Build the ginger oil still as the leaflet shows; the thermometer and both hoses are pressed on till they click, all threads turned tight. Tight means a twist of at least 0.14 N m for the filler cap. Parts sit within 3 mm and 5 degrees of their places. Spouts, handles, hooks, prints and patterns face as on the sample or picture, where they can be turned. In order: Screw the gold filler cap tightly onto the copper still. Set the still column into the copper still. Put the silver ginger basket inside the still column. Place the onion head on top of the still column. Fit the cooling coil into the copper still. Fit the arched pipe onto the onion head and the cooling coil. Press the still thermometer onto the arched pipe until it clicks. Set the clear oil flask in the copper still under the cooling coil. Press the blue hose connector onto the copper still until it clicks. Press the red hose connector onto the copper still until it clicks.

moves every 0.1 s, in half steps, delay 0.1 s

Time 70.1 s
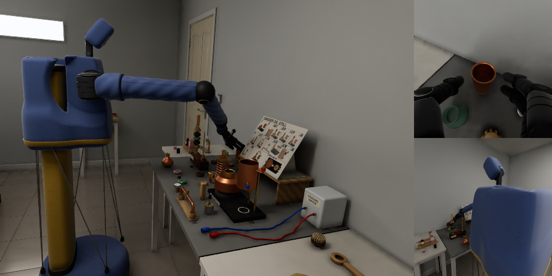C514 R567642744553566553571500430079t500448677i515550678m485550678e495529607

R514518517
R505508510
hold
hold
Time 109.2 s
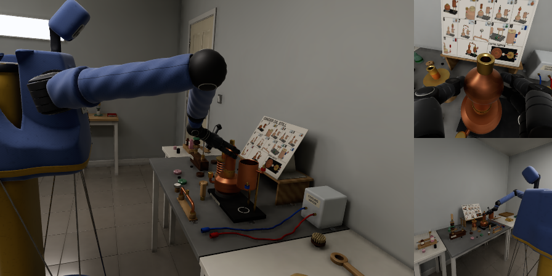C514 R537603594574552543550500413068t500454676i515545678m485544678e497500460

R497512501500500500500
R497498501
R497496501
hold
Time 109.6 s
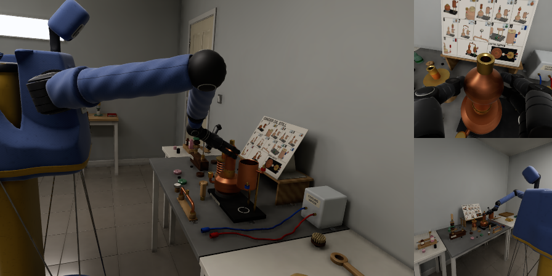C514 R537603594574552543550500414068t500454676i515545678m485543678e497501460

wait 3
Rt500525495i500478496m500480496
Rt500512499i500490499m500491499
Rt500499500i500501500m500501500
Rt500498500i500502500m500502500
Rt500498500i500503500m500503500
Rt500497500i500503500m500503500
Rt500493500i500507500m500509500
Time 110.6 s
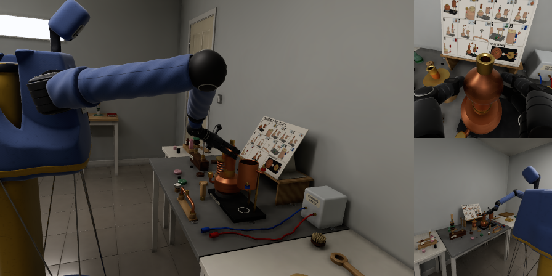C514 R537603594574552543550500413073t500451676i515547678m485546678e497501459

Rt500494500i500506500m500508500
Rt500497500i500504500m500505500
Ri500501500
Rt500499500i500502500m500502500
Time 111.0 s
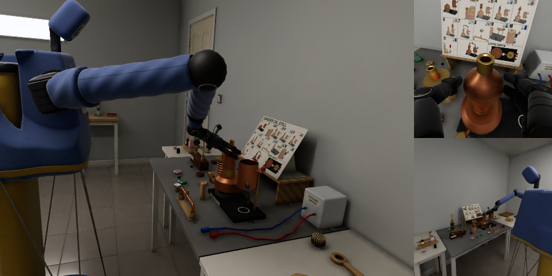C514 R537603594574552543550500414086t500445676i515554678m485553678e497501460

R490492497t500492500i500508500m500508500
R480486491
R467476483
R457468478
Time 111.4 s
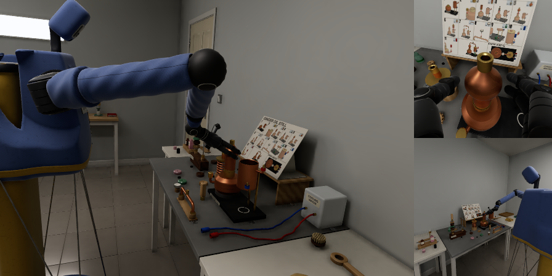C514 R535602592574552543550500414099t500438677i515560678m485560678e497500459

R448462473
R444462472e487472481
R451466476e489470488
R461474484e491478489
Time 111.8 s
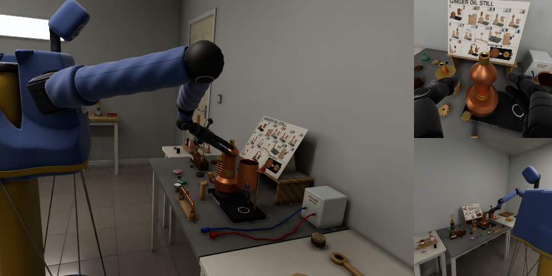C514 R524594586574552544551501414101t500437676i515561678m485561678e494495455

R478482491e494488492
R490492497
hold
hold
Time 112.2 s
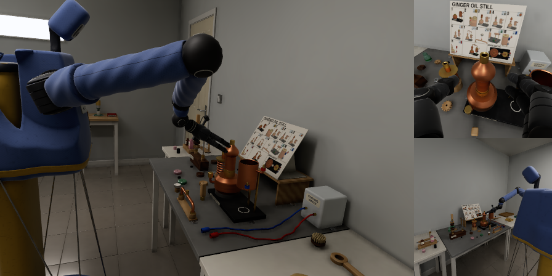C514 R521592584574552543550501414101t500437676i515561678m485561678e493491454

R487496515500498500500t500505500i500498500m500499500
R474494529497496501500t500513500i500490500m500490500
R460492548497492503500t500513500i500488500m500488500
R453492563496490505500i500488500m500488500e508478561
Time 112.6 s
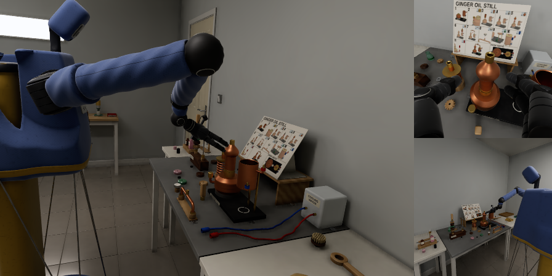C514 R518591588572553544552500415088t500445677i515556678m485556678e494490458

R451496577494488506500i500488500m500488500
R458502587494486506500t500509500i500488500m500488500
R477516591493486508500t500511500i500488500m500488500
R498526592493486508500t500512500i500495500m500495500e514526548
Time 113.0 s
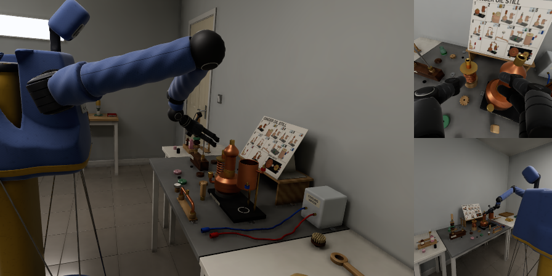C514 R509592605565558549560500420064t500455677i515541678m485541678e496486475

R518536588496484507500t500505500i500495500m500495500e514538534
R532542579496486505500t500501500i500499500m500499500e516548522
R536540564496488505500t500506499i500493499m500493499
R534534553496490505500t500501500i500499500m500499500
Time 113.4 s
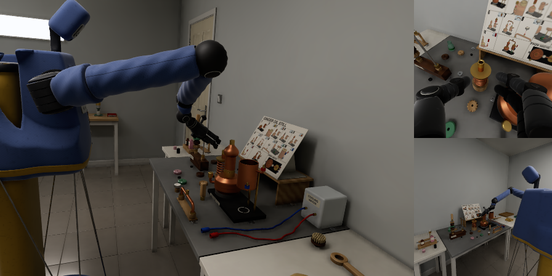C514 R513599621558563551567499425051t500462677i515536678m485536678e499492486

R528524538499492504500t500508499i500494499m500494499
R519514525t500499500i500501500m500501500
R508508513500498500500
hold
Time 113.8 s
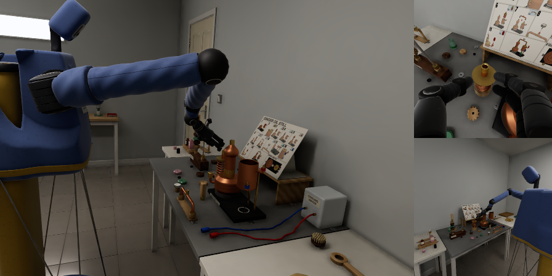C514 R519606630554566553571500429043t500467676i515532677m485532678e500497490

R499498502
hold
hold
hold
hold
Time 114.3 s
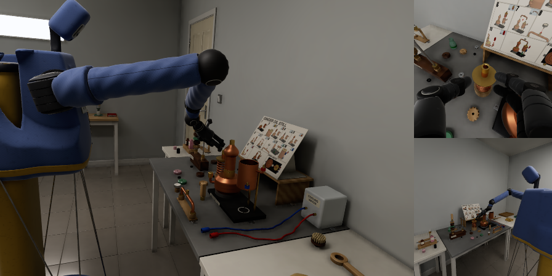C514 R519606631553566553571500429047t500464676i515534678m485534678e501498490

hold
R498498499
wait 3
R508506509
R520516517
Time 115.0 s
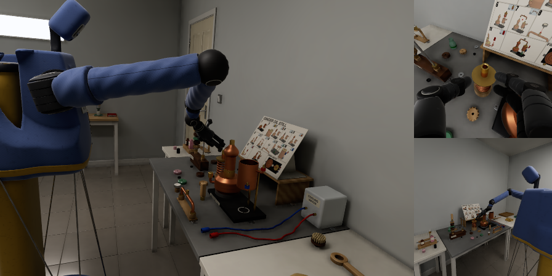C514 R519606630553566553571500429047t500464676i515534678m485534678e501498490

R532528525
R538536531
R533538534e505532523
R526532529e504528520
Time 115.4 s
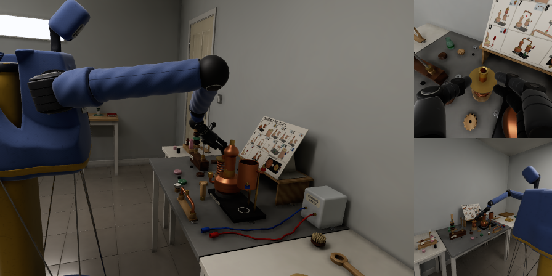C514 R526613635553566553571500429047t500464676i515534678m485534678e502504493

R518524523e503524516
R513516519
R507508511
hold
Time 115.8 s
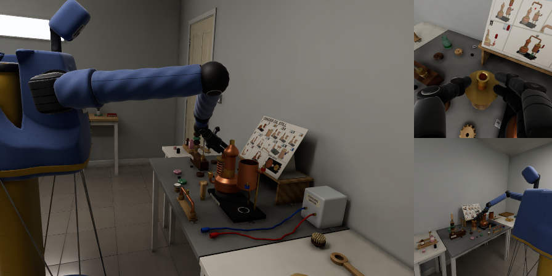C514 R532619640553566553571500429047t500464676i515534678m485534678e502508498

hold
R496496501t500503500i500497500m500496500
Rt500511500i500489500m500489500
Rm500489500
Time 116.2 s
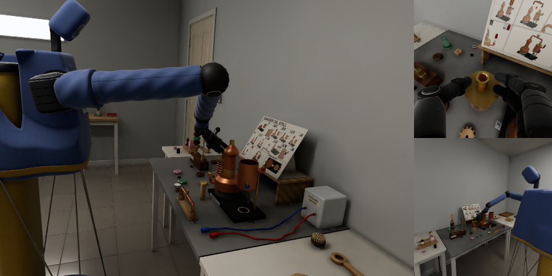C514 R532619641553566553571500429046t500465676i515533678m485533678e503508499

Rt500511500i500489500m500489500
Rt500507500
Rt500509497i500493498m500493498
Rt500522489i500483493m500484493
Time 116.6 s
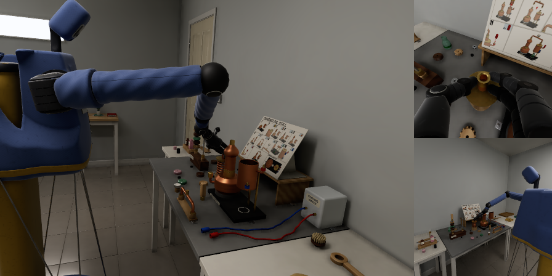C514 R532619641553566553571500429021t500477676i515521678m485521678e503508499

Rt500536479i500472486m500473486
R497494501t500537478i500469485m500471486
R497482501t500538478i500467484m500471486
R497464501t500537479
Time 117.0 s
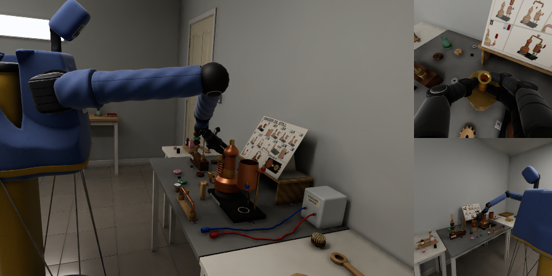C514 R532619641553566553571500429015t500481674i515520677m485517676e503508499

R497448501m500471487
R496438501
R496440501
R497450501
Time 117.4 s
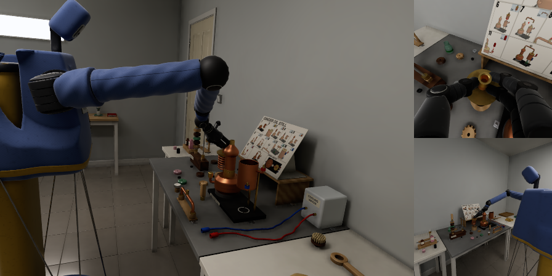C514 R532609641553566553571500429015t500481674i515520677m485517676e502503497

R499468504
R497488501
hold
hold
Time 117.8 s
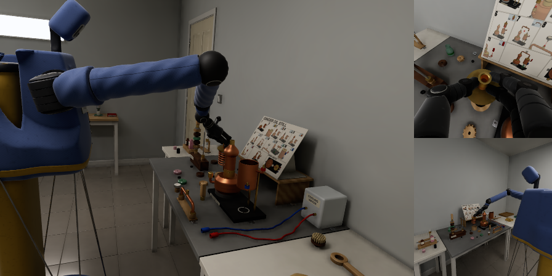C514 R532604641553566553571500429014t500482674i515520677m485517677e501499496

R504482493
R516464484500502500500t500535480i500465483e496482480
R529444474500504500500e493470470
R536432467500506500500e491466463
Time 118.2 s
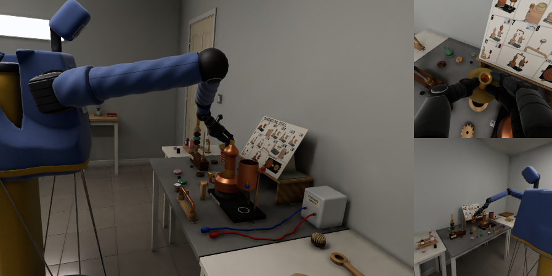C514 R535599638554566553570500429013t500483674i515521678m485516677e500497494

R544422461499506502500e488462458
R547416458497508501500
R549414451497508501500
R545414449497508501500
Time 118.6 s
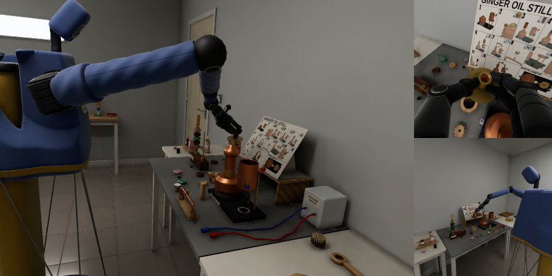C514 R545583629556567549566500425013t500483674i515521678m485516677e497487485

R542416442498510499500i500464482
R537420436498510499500
R531426428497510501500e478466449
R527428422497512501500e476464448
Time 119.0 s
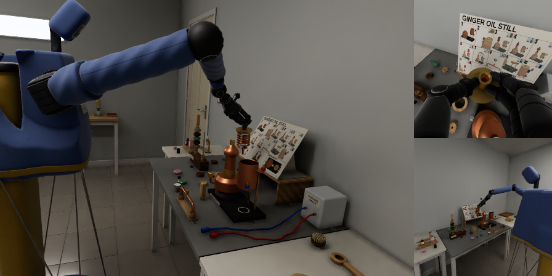C514 R554566616558568545561500421013t500483674i515521678m485516677e493479474

R520432418496512501500
R518436416496512501500
R516438415497514501500
R517438413497514501500
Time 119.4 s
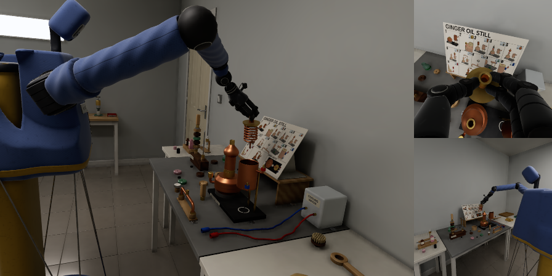C514 R560553597561569538554499416013t500483674i515521678m485516677e488472462

R514444410496512501500t500534481i500464481e470478442
R506450408495512503500
R491462403495514503500
R477480400497514501500
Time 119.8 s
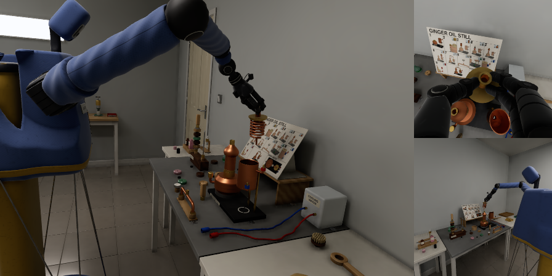C514 R562542577563571531546498411013t500483674i515521678m485516677e481467448

R466498401497514501500e470506430
R461510406497512501500e471508434
R463520423496510501500
R470526442496508501500
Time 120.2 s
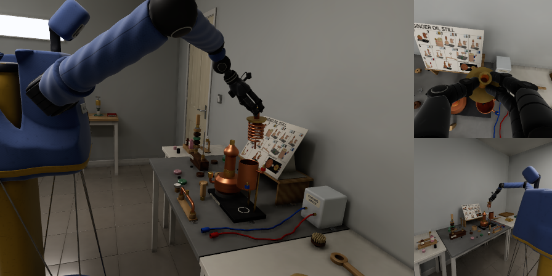C514 R556543555565572524538497407013t500483674i515521678m485516677e474467433

R481532467
R489530488499502502500
R494518498
R495504503
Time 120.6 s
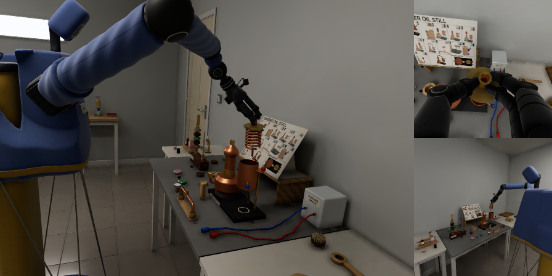C514 R553549549565573522535496406013t500483674i515521678m485516677e472470427

R495496503
hold
hold
hold
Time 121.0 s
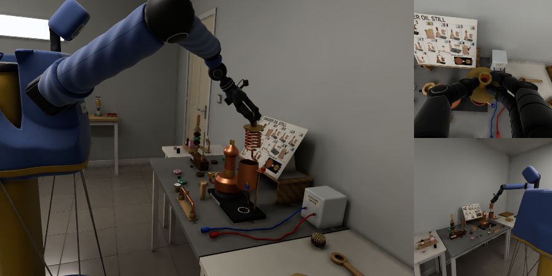C514 R552550549565573521535496406013t500483674i515521678m485516677e473471427

R496498501497500503500
R495500503494500506500t500533482i500463480m500472485
R495502503494500506500
R496504501494500506500
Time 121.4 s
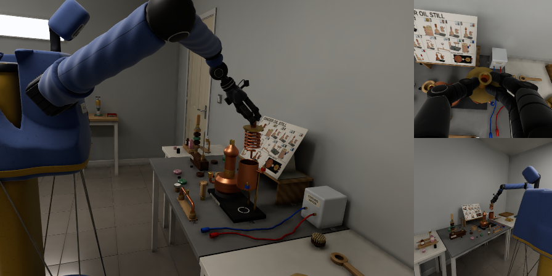C514 R552551549562576519535495407013t500482674i515521678m485516677e473470429

R496514501496500505500
R495526503497502503500
R496540501e511516506
R497546501e510520501
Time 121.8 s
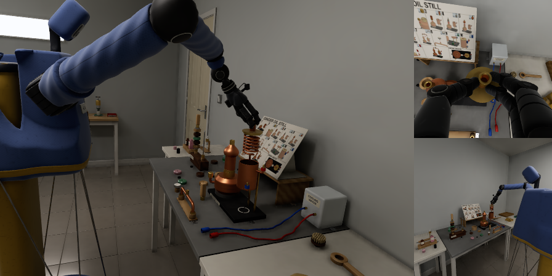C514 R552556549560578517535494406013t500482674i515521677m485516677e475470431

R496548501
R496546501
R496552501
R497556503
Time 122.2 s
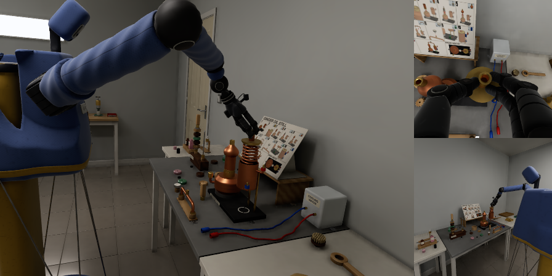C514 R552568548560578517535493406013t500482674i515521677m485516677e477474432

R497560503e515534499
R496560501e513532498
R496554501e513532498
R496544501e511530497
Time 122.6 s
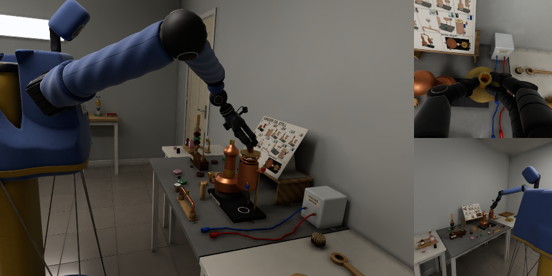C514 R552581548560578517535493406013t500482674i515521677m485516677e481481433

R496534501e508524496
R496524501
R497516501
R497514501
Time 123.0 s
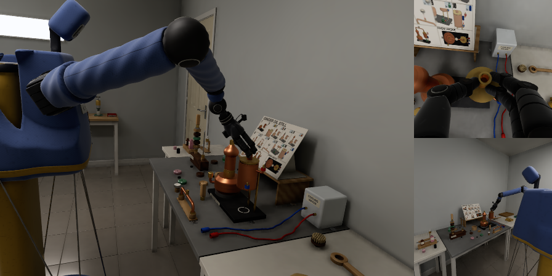C514 R552589548560578517535493406013t500482674i515521677m485516677e483485434

Rt500533483i500462479
R497500501
hold
hold
R497496501
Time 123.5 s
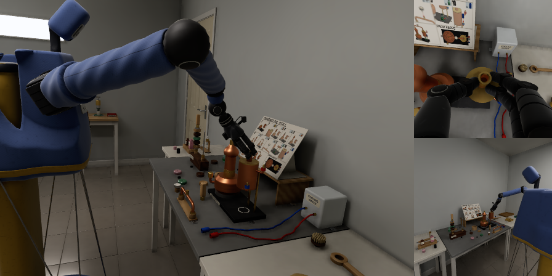C514 R552591548560578517535493407013t500482674i515520677m485515677e483486434

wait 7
Rt500524489i500472487m500481491
Rt500507498i500491497m500494498
Rt500499500i500501500m500501500
Rt500498500i500502500m500503500
Rt500497500i500503500m500504500
Rt500496500i500503500m500506501
Rt500494501i500504500m500508501
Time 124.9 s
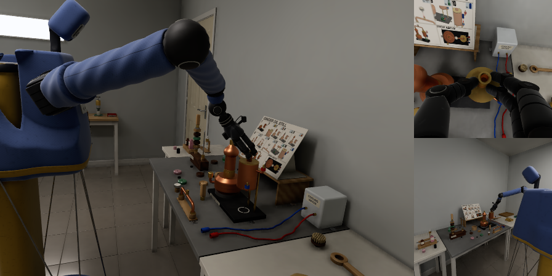C514 R552590548560578517535493406018t500479675i515523678m485517677e483486434

Rt500494501i500502500
Rt500496501i500501500m500505501
hold
R494494500t500494501i500505500m500507500
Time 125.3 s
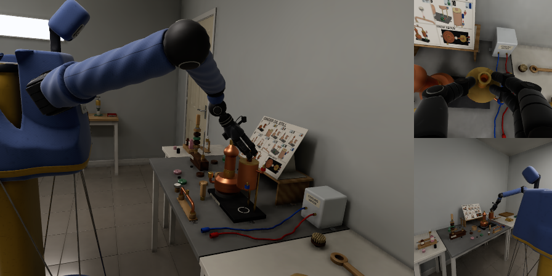C514 R552591548560578517535493406031t500472676i515527678m485525678e483486434

R488486498t500492501i500508500m500508500
R478474497m500507500
R466458494
R459450491
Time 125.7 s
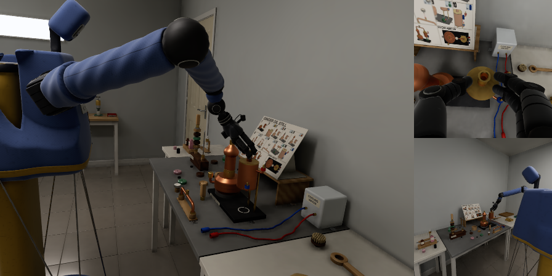C514 R550588548560578517535493406045t500465677i515533678m485533678e482485433

R461452492
R471462493499500502500
R484478497
hold
